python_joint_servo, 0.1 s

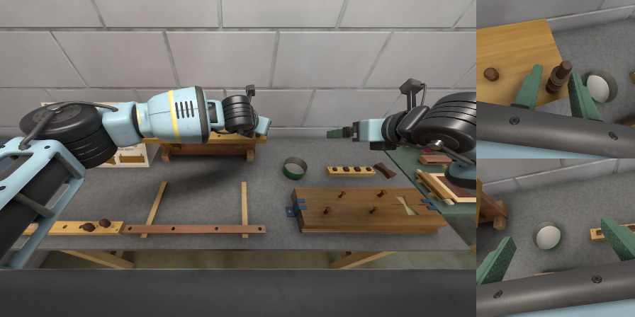R joints 69 68 -39 129 -127 77 48, 506 -323 1116, 74 6 -67, 8 -100 0, 110. L joints 107 12 -95 86 -131 55 61, 616 -73 1057, 66 -36 -66, -48 -88 0, 34. Torso joints 478. Base. Head 0 47. Camera 143 0 1399, 68 0 -73, 0 -100 0
right.servo_j([1.199, 1.191, -0.680, 2.258, -2.218, 1.350, 0.838])
right.gripper.move(0.110)
left.servo_j([1.867, 0.201, -1.653, 1.503, -2.284, 0.957, 1.065])
left.gripper.move(0.034)
torso.move(0.478)
base.move(0.000, 0.000, 0.000)
head.move(0.000, 0.820)

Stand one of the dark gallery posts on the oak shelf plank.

right.servo_j([1.199, 1.191, -0.680, 2.259, -2.219, 1.351, 0.838])
left.servo_j([1.897, 0.218, -1.660, 1.544, -2.268, 0.971, 1.085])
